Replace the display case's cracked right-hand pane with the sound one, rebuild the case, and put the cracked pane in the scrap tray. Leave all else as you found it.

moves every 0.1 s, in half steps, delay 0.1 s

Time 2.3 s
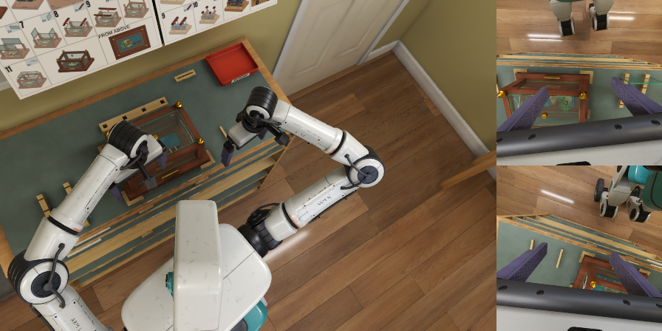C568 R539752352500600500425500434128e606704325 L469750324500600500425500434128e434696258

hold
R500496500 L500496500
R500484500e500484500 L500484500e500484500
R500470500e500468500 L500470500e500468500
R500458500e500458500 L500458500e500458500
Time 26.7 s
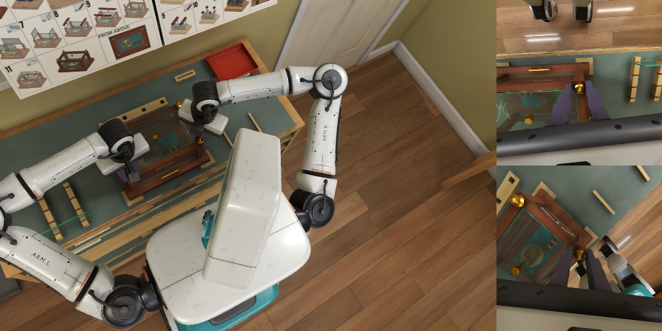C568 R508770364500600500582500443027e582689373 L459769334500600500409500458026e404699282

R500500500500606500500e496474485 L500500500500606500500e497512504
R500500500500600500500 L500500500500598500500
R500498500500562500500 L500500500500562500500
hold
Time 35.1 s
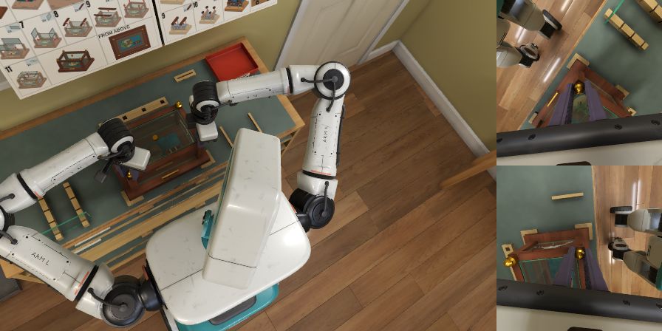C568 R508769364500600500528500404019e581684371 L459770334500600500403500524019e404702283

hold
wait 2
R500500500500456500500 L500500500500454500500
R500500500500412500500 L500500500500410500500e504482497
R500500500500396500500 L500500500500394500500
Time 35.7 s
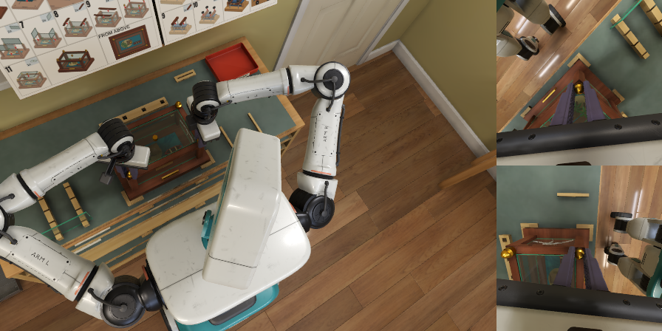C568 R508769364500600500557500418019e582687372 L459770334500600500400500491018e404701283

R500500500500394500500 L500500500500394500500
R500500500500394500500 L500500500500394500500e504482497
R500500500500394500500 L500500500500394500500
R500500500500392500500e499516506 L500500500500394500500
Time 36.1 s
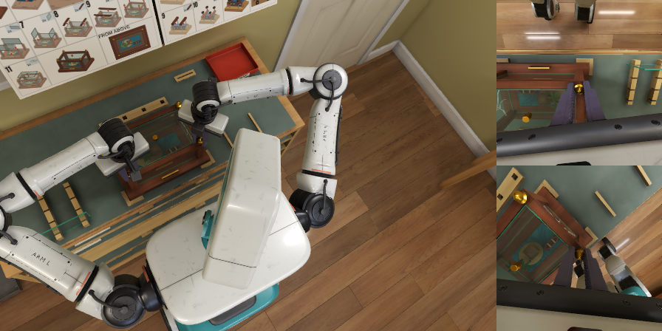C568 R508769364500600500599500484019e582692374 L459770334500600500437500422018e405697282

R500500500500392500500 L500500500500394500500
R500500500500394500500 L500500500500394500500e506480497
R500500500500394500500 L500500500500394500500
R500500500500394500500 L502500500500392500500
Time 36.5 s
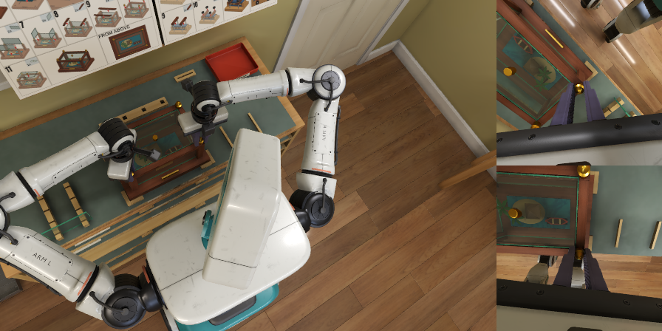C568 R508769364500600500579500561019e582696376 L459769334500600500513500401018e406693281

R500500500500394500500 L500500500500392500500e509478495
R500500500500394500500 L500500500500394500500
R500500500500394500500e499512504 L500500500500394500500
R500500500500394500500 L500500500500394500500
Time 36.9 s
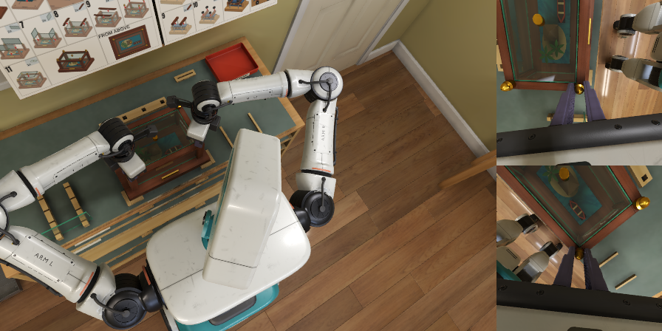C568 R508769364500600500512500599019e582700377 L459769334500600500581500441018e408689281

R500500500500394500500 L500500500500394500500
R500500500500392500500 L502500500500394500500e513474496
R500500500500392500500 L502500500500394500500
R500500500500394500500e500508502 L500500500500394500500
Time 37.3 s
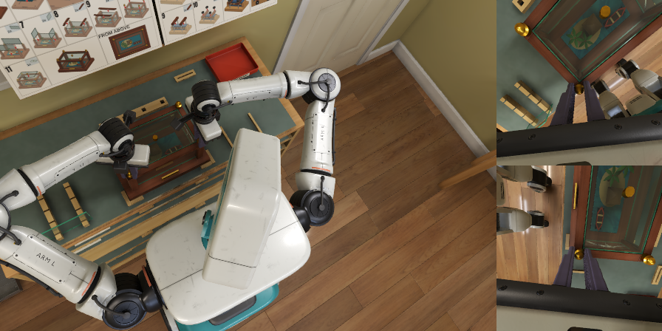C568 R508769364500600500444500583019e582702378 L459769334500600500600500507018e410685280

R500500502500394500500 L500500500500394500500
R500500500500394500500 L500500500500394500500
R500500500500394500500 L500500500500394500500e521468495
R500500500500394500500 L500500500500392500500
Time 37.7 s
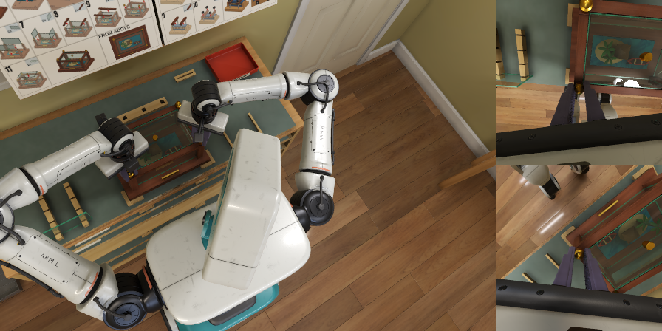C568 R508769364500600500400500507019e582706379 L459769334500600500556500583018e414678279

R500500500500394500500 L502500500500392500500
R500500500500394500500e498508502 L500500500500394500500
R500500500500400500510 L500500500500402500510
R500500500500438500508 L500500500500438500508
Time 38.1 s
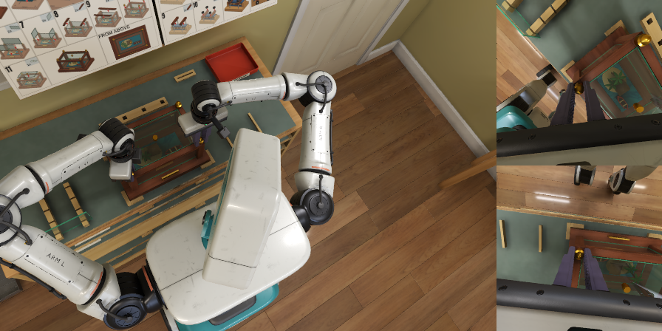C568 R508769364500600500419500442019e582708379 L459769334500600500490500599018e418673278

R500500500500478500500
hold
hold
hold
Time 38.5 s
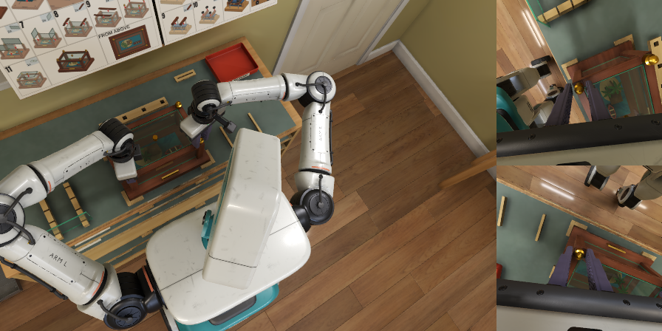C568 R508769364500600500431500428027e582709379 L459769334500600500472500596027e420671278

R500500500500508500500 L500500500500508500500
R500500500500544500500 L500500500500544500500
R500500500500584500500 L500500500500584500500
R500500500500604500500e503484496 L500500502500602500500
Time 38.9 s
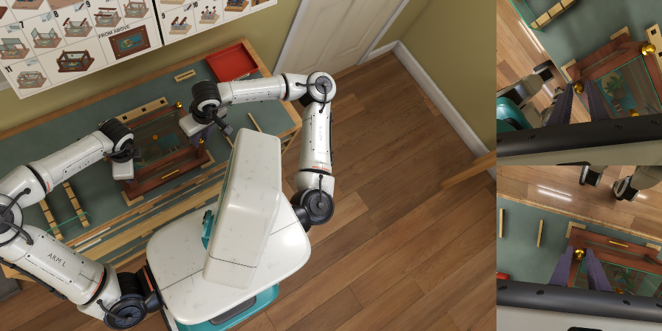C568 R508769364500600500411500454027e582708379 L459769334500600500504500600026e417674278

R500500500500606500500 L500500502500606500500
R500498500500606500500 L500500500500608500500e481524504
R500500500500606500500 L500500500500606500500
R500500500500606500500 L500500500500606500500
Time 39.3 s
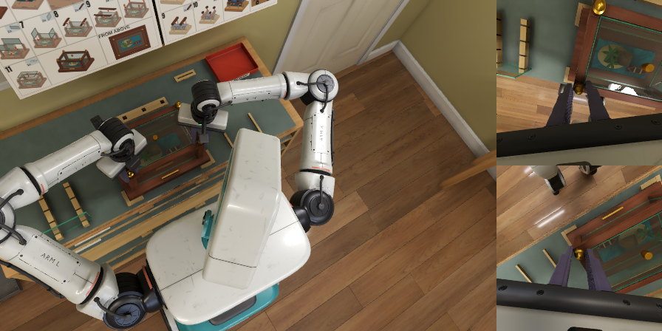C568 R508769364500600500405500532027e582705378 L459769334500600500575500566026e413680279

R500500500500606500500 L500500500500606500500
R500500500500608500500e503482494 L500500500500606498500e486522500
R500500500500608500500 L500500500500606498500
R500500500500606500500 L500500500502606500500
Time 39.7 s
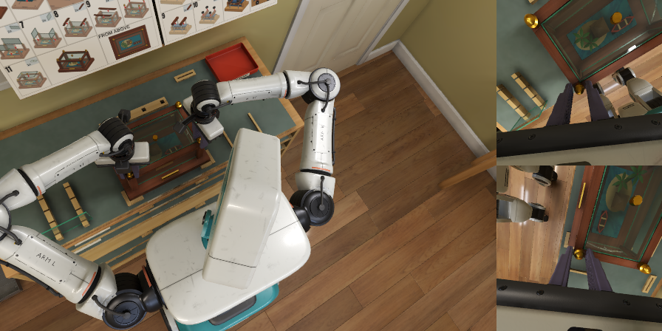C568 R508769364500600500449500586027e582703378 L459769334500600500600500502026e410684280

R500500500500606500500 L500500500500606500500
R500500500500606500500e503482494 L500500500500606500500e491518505
R500500500500606500500 L500500500500606500500
R500500500502606500500 L500500498500606500500
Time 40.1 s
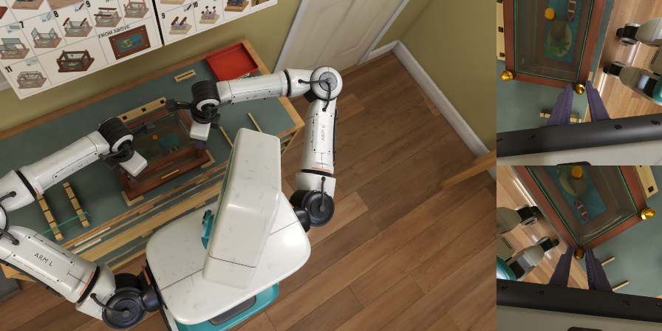C568 R508769364500600500536500593027e582698377 L459769334500600500563500422026e407690281

R500500500502606500500 L500502500500606500500e494518503
R500500500500606500500 L500502502500606500500
R500500500500606502500e501480492 L502500500500606500500
R500500500500606500500 L500500500500606500500
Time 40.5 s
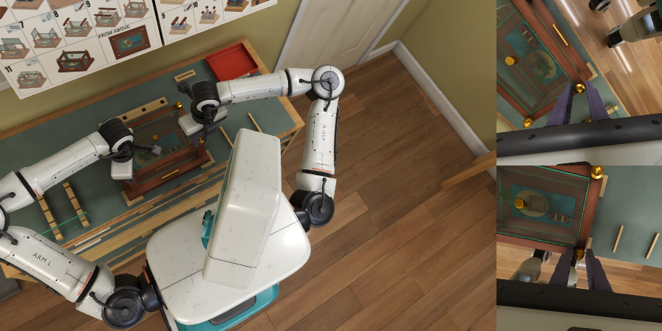C568 R508769364500600500588500548027e582696376 L459769334500600500498500400026e406694281

R500500500500606500500 L500500500500608500500e496516503
R500500500500606500500 L500500500500608500500
R500500500500606500500 L500500500500606500500
R500500500500606500500e495474489 L500500500500606500500e497514504
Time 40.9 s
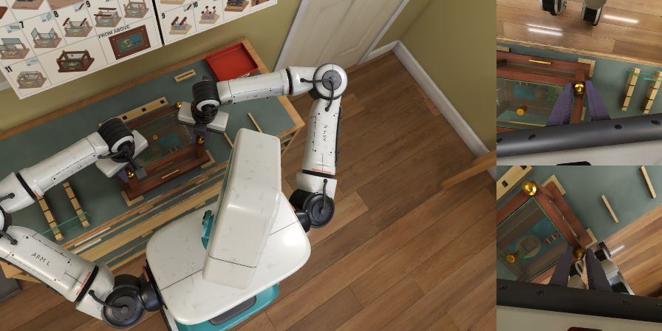C568 R508769364500600500592500461027e582691374 L459769334500600500420500440026e404699282

R500500500500606500500 L500500500500606500500
R500500500500606500500 L500500500500606500500
R500500498500600500500 L500500500500598500500e498512502
R500498500500562500500 L500500500500562500500
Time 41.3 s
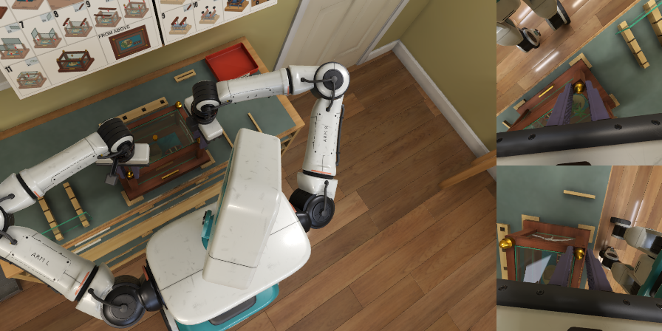C568 R508769364500600500537500407027e581686371 L459769334500600500401500514026e404702283

R500500500500522500500
L500500500
R500500500500500500474 L500500500500500500474
hold
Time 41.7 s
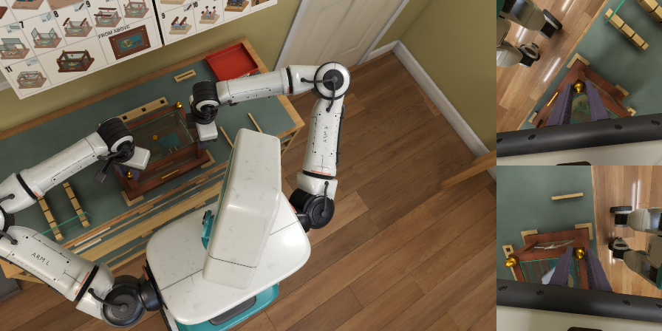C568 R508769364500600500527500404027e581685371 L459769334500600500403500524026e404702283

L500500500
hold
hold
hold
R500500500500454500500 L500500500500454500500
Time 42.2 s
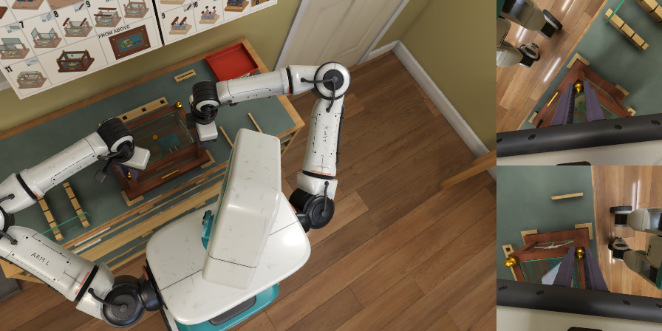C568 R508769364500600500527500404019e581685371 L459769334500600500403500524019e404702283

R500500500500410500500e503516508 L500500500500410500500
R500500500500394500500 L500500500500396500500
R500500500500394500500 L500500500500394500500e504480497
R500500500500394500500 L500500500500394500500
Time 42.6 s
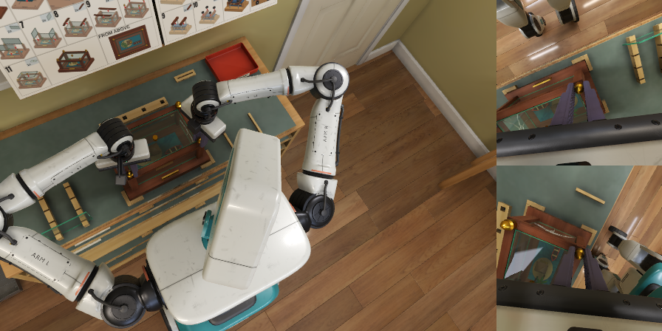C568 R508769364500600500585500447019e582689373 L459769334500600500412500453018e404699282

R500500500500394500500 L500500500500394500500
R500500500500394500500 L500500500500394500500e506482497
R500500500500394500500 L502500500500394500500
R500500500500394500500e499516506 L502500500500392500500
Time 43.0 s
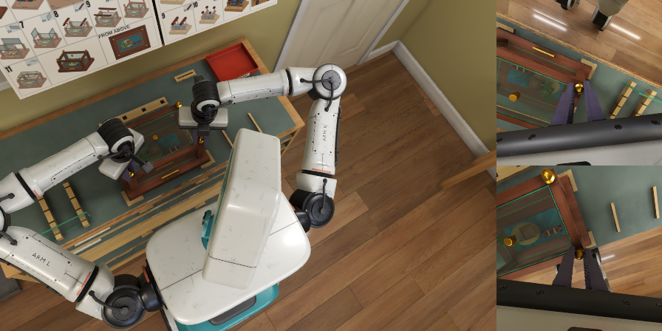C568 R508769364500600500597500524019e582694375 L459769334500600500473500404018e406695282

R500500500500394500500 L500500500500394500500
R500500500500392500500 L500500500500394498500e507480495
R500500500500392500500 L500500500500394498500
R500500500500394500500 L502500500500394500500
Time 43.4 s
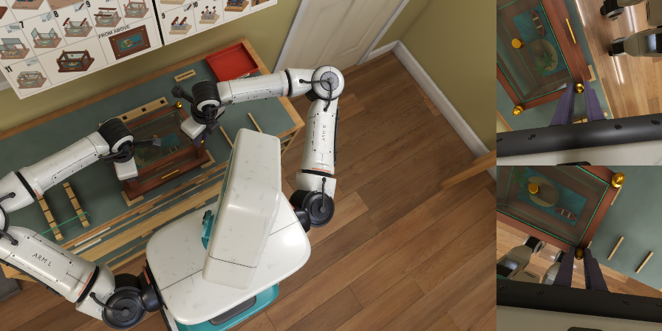C568 R508769364500600500549500587019e582698376 L459769334500600500551500414018e407691281

R500500502500394500500e499510504 L502500500500394500500e510478497
R500500502500394500500 L500500500500392498500
R500500500500394500500 L500500500500392498500
R500500500500394500500 L502500502500394500500e512476498
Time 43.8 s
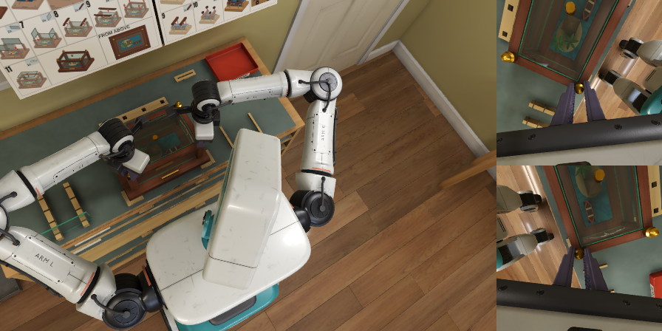C568 R508769364500600500472500596019e582701377 L459769334500600500597500477018e409687280

R500500500500394500500 L502500502500394500500
R500500500500394500500 L500500500500394500500
R500500500500394500500e500510502 L500500500500394500500e515474494
R500500500500392500500 L500500500500394500500
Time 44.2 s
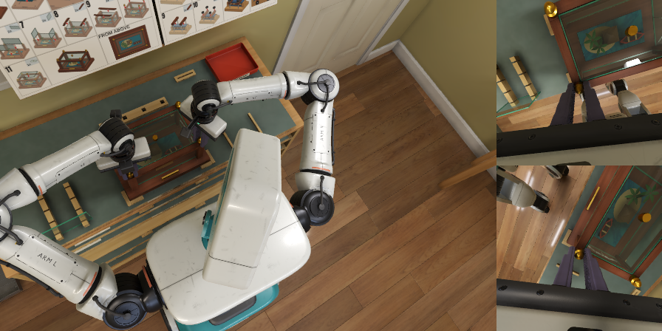C568 R508769364500600500411500546019e582705378 L459769334500600500584500554018e412681279

R500500500500392500500 L500500500500394500500
R500500500500394500500 L500500500500394500500
R500500500500394500500e500508502 L500500500500394500500e523468495
R500500500500394500500 L500500500500394500500
